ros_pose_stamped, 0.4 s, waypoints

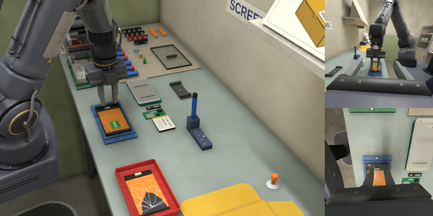R 350 -80 40, 0 0 -100, 99 -13 0, 28. L 371 101 164, -20 -98 0, -98 20 0, 94. Base. Camera -14 -908 640, 46 68 -58, 83 -55 1
right_pose: {position: {x: 0.3500, y: -0.0802, z: 0.0401}, orientation: {x: 0.751, y: 0.661, z: -0.001, w: 0.002}}
right_gripper: {position: 0.0277}
left_pose: {position: {x: 0.3710, y: 0.1005, z: 0.1637}, orientation: {x: 0.446, y: -0.548, z: 0.446, w: 0.549}}
left_gripper: {position: 0.0936}
base: {forward: 0.0000, left: 0.0000, turn_left: 0.000}

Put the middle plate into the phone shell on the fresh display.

right_pose: {position: {x: 0.4106, y: -0.0566, z: 0.0449}, orientation: {x: 0.516, y: 0.856, z: -0.001, w: 0.001}}
right_gripper: {position: 0.0227}
left_pose: {position: {x: 0.3712, y: 0.1005, z: 0.1636}, orientation: {x: 0.446, y: -0.548, z: 0.446, w: 0.549}}
base: {forward: -0.0001, left: -0.0001, turn_left: 0.000}
